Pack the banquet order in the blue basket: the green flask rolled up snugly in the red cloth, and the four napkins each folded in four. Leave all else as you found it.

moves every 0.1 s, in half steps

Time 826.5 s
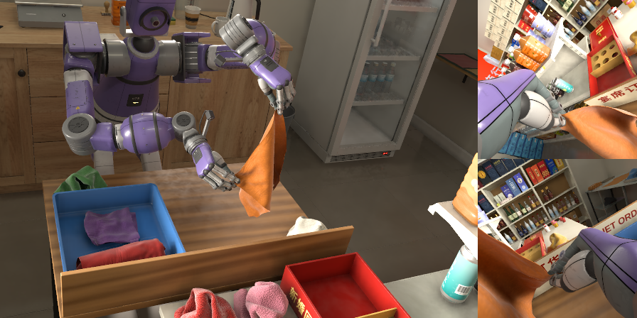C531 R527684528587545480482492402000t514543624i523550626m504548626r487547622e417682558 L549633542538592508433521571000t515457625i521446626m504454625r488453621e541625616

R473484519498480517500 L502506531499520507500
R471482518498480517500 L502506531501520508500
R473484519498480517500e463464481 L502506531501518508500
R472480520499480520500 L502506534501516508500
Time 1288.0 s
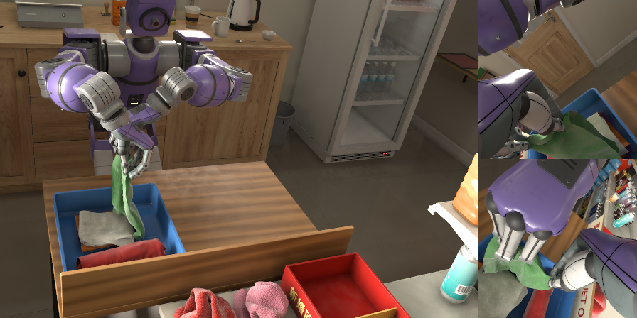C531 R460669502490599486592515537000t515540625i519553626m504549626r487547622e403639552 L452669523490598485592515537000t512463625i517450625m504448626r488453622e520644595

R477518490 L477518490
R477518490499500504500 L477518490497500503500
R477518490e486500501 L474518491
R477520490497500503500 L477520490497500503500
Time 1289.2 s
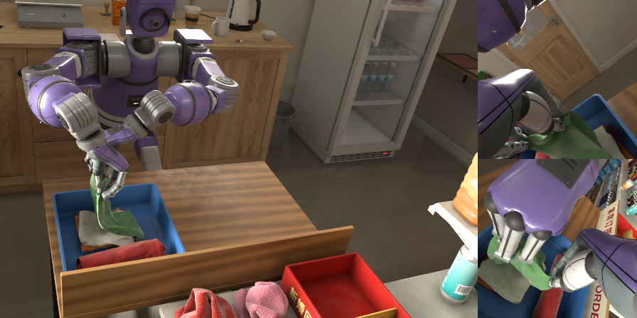C531 R446683496483597484590522537000t515540625i519553626m504549626r487547622e394644551 L438683517484597482590522537000t512463625i517450625m504448626r488453622e511652591

R484524494500500503500 L482524493499500502500
R484524494 L482524493
R484526494499500502500 L484526494499500502500
R485524493 L485524495499500502500
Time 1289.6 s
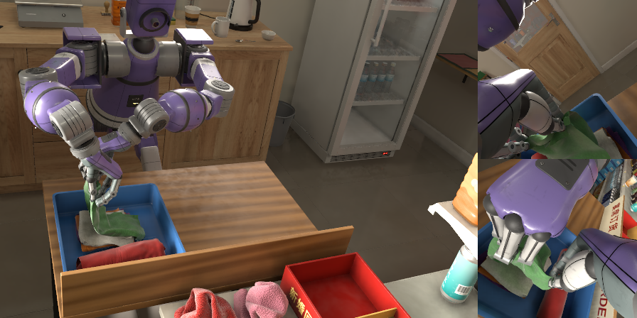C531 R442688494482597483590523537000t515540625i519553626m504549626r487547622e392647550 L434688515483597482590523536000t512463625i517450625m504448626r488453622e508655590

R487522494499500502500 L485522495e490506499
R487522494 L487522494499500502500e490502499
R487522497 L488522495e488500495
R487524497 L490524496e490506496
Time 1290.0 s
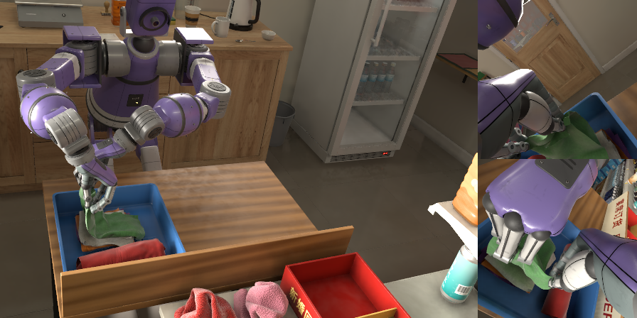C531 R440692493481597483590524536000t515540625i519553626m504549626r487547622e390649550 L432693514482597481590524536000t512463625i517450625m504448626r488453622e506656589

R490522496 L488520495e489508498
R491522495 L490522496e490512499
R493520496 L493520496e490508496
R496512499 L497512497e494504498
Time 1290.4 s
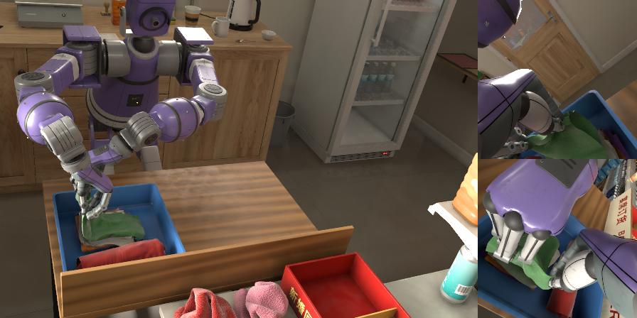C531 R438697492481597483590524536000t515540625i519553626m504549626r487547622e389651550 L430697514482597481590524536000t512463625i517450625m504448626r488453622e504658589

hold
hold
hold
hold
R504488501 L506488502
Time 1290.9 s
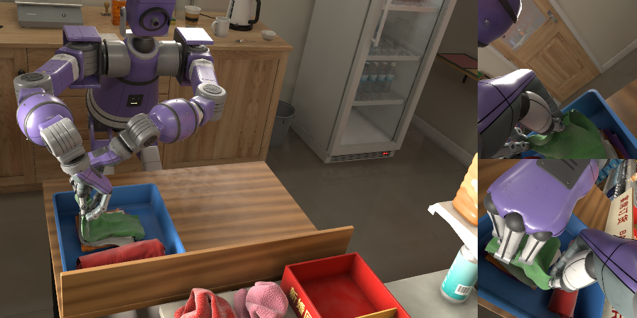C531 R438697493481597483590524536000t515540625i519553626m504549626r487547622e389651550 L429697514482597481590524536000t512463625i517450625m504448626r488453622e504658589

R510474504 L512474505501500498500
R516466506501500498500 L516468506
R518468507 L516468506501500498500
R518472507501500498500 L516472506501500498500
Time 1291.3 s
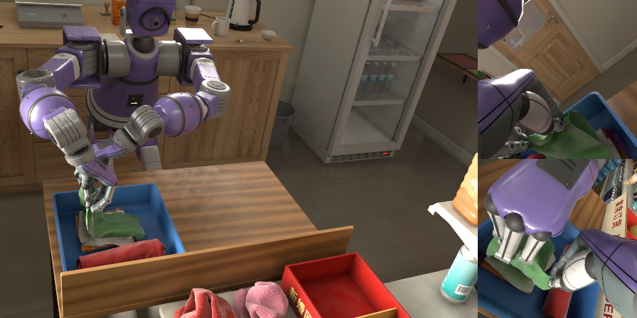C531 R441691494482597484590523537000t515540625i519553626m504549626r487547622e391649550 L433691515483597482590523536000t512463625i517450625m504448626r488453622e506655589

R519472506500500497500 L518472507
R519472509 L521474510501500498500
R522472508501500498500 L521472510503500497500
R523474510503500497500 L522472508
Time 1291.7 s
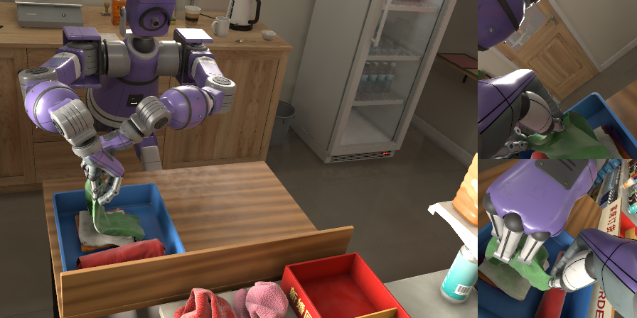C531 R445685495484597484591521537000t515540625i519553626m504549626r487547622e392646550 L437686517485597483591521537000t512463625i517450625m504448626r488453622e510652590

R523476510 L523474507500500497500
R522476508500500497500 L523476510500500497500
R522476508 L522476511
R522474508501500498500e513482501 L522474508503500497500
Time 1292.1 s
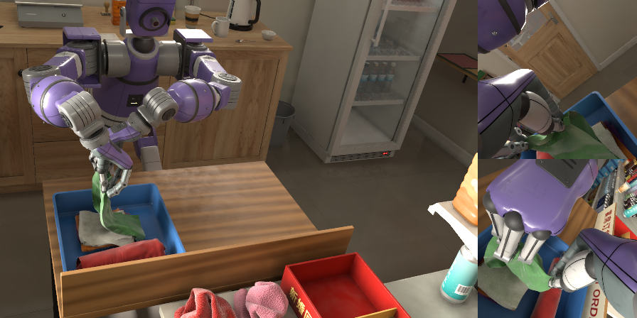C531 R449681497485598484591520537000t515540625i519553626m504549626r487547622e395644551 L441681518486597482591520537000t512463625i517450625m504448626r488453622e514649592

R523474510503500497500e516482503 L522474508
R522474508 L522474508
R522478508 L523478510501500498500
R523474510500500497500 L523474510500500497500
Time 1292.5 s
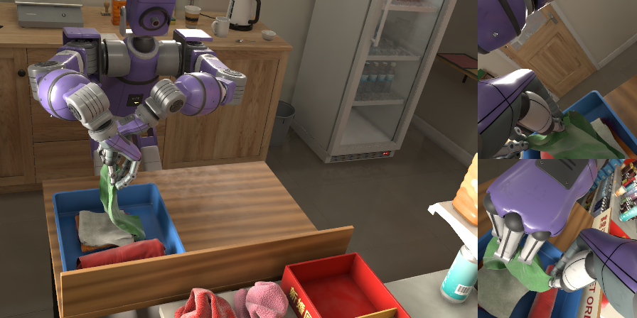C531 R454675499487598485591518537000t515540625i519553626m504549626r487547622e398641551 L446675520488598484591518537000t512463625i517450625m504448626r488453622e517645593

R523476510 L522476508501500496500e513476509
R523474510501500496500 L522476508
R521478510 L522476508
R512486505 L513484506
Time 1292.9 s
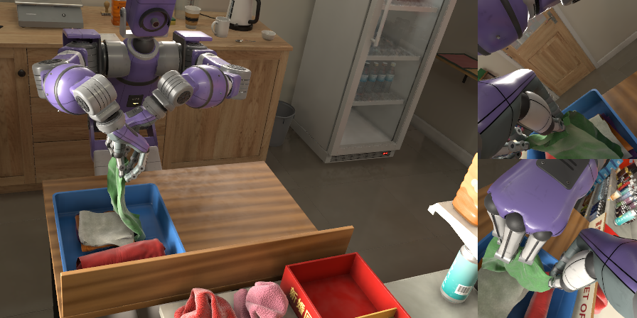C531 R459670501489598486592516537000t515540625i519553626m504549626r487547622e401639551 L451670522489598484591516537000t512463625i517450625m504448626r488453622e520642595

R506496502
hold
hold
hold
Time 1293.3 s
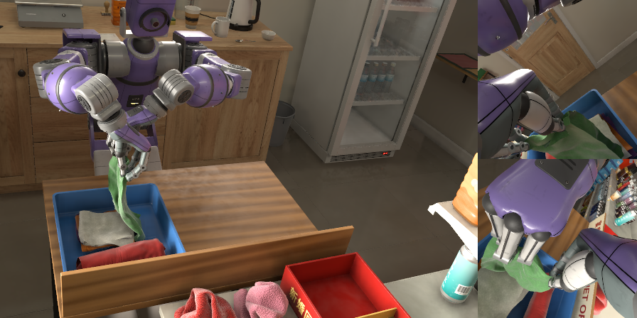C531 R459670501489598486592516537000t515540625i519553626m504549626r487547622e402639551 L451670522489598484591516537000t512463625i517450625m504448626r488453622e520641595

hold
hold
L500500500
hold
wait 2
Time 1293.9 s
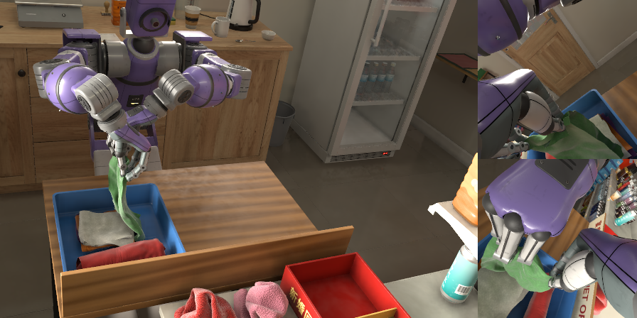C531 R459670501489598486592516537000t515540625i519553626m504549626r487547622e402639551 L451670522489598484591516537000t512463625i517450625m504448626r488453622e520641595

R506488502 L509488502501500498500
R512476505501500498500 L515476505
R518470507 L518470507500500497500
R519474509500500497500 L518474507
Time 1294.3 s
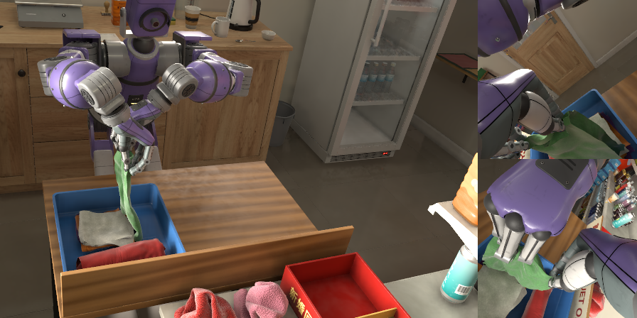C531 R462666502490599487592515537000t515540625i519553626m504549626r487547622e405637552 L454666523491598485592514537000t512463625i517450625m504448626r488453622e521639596

R519476509500500497500 L518476507500500497500
R518478507 L518478507503500497500
R520478507501500498500 L519478509
R520480507501500498500 L520480507501500498500
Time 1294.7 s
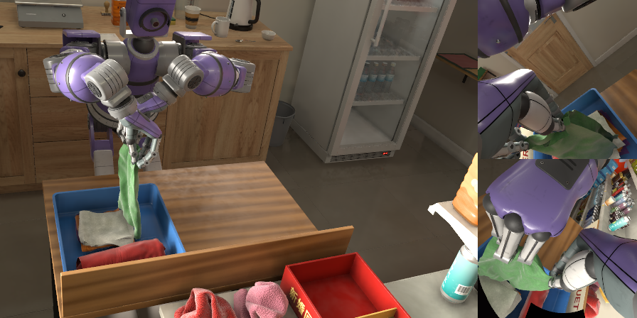C531 R466661504491599487592513537000t515540625i519553626m504549626r487547622e408634553 L457661525492599486592513537000t512463625i517450625m504448626r488453622e522637597

R520482507 L520480507
R519482509501500498500 L520482507500500497500
R521482510 L521482510
R522484508500500497500 L521484510501500498500
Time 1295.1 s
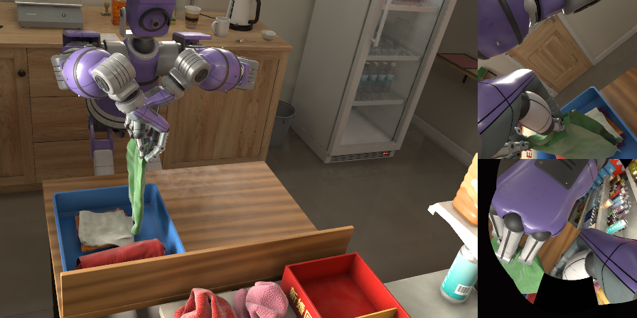C531 R470657506492599488592512537000t515540625i519553626m504549626r487547622e413632554 L462658527494599485592512537000t512463625i517450625m504448626r488453622e525635599

R523488510 L523488510501500498500e514486512
R522492508501500498500 L522492508
R522496508 L522496508
R523502510 L523504510
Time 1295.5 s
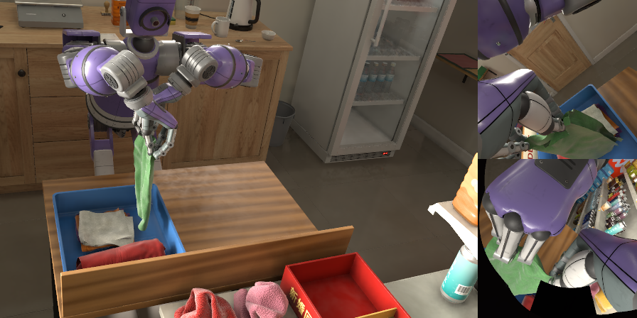C531 R475656507493599488592511537000t515540625i519553626m504549626r487547622e417631556 L466656529494599486592511537000t512463625i517450625m504448626r488453622e528633601

R522506508 L523506510
R520508507 L519508509
R516510506 L513510506
R509512505 L509510502
